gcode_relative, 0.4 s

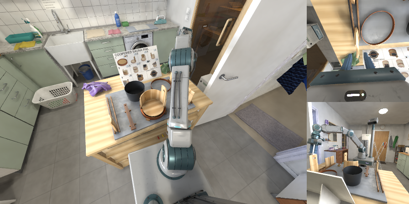R 698 -294 1098, 25 3 -97, -11 99 0, 36. Base. Head -18 51. Camera -4 126 1548, 60 -20 -78, -31 -95 0

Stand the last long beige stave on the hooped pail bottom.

G91 G1 X0.0 Y0.0 Z-8.1
